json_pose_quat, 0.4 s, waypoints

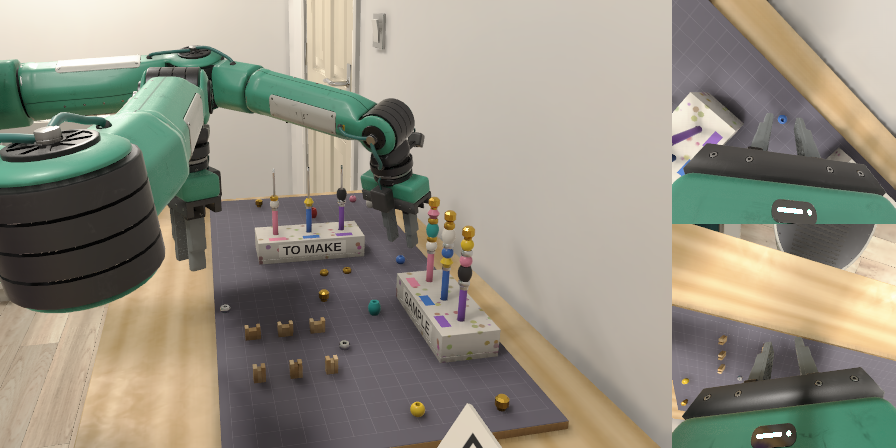R 455 -111 129, 0 0 -100, -44 90 0, 32. L 805 62 63, 22 16 -96, 57 -82 -1, 32. Base. Camera 497 -869 450, 19 92 -35, 98 -20 0
{"right": {"position": [0.455, -0.111, 0.129], "rotation": [0.000, 0.224, -0.975, -0.001], "gripper": 0.032}, "left": {"position": [0.805, 0.062, 0.063], "rotation": [0.044, -0.945, -0.296, -0.130], "gripper": 0.032}, "base": [0.000, 0.000, 0.000]}

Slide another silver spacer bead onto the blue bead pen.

{"left": {"position": [0.806, 0.062, 0.028]}}
